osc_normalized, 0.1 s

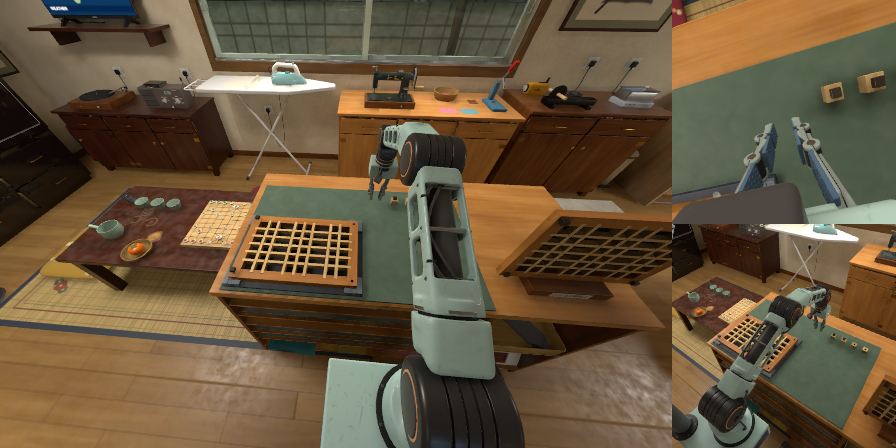R 735 38 80, 14 3 -99, 1 -100 -3, 26. Base. Head 5 48. Camera -1 142 695, 67 6 -74, 9 -100 0

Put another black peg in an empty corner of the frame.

[0.043, -0.133, -0.005, 0.000, 0.000, 0.000, 0.62, 0.000, 0.000, 0.000, 0.000, 0.000]
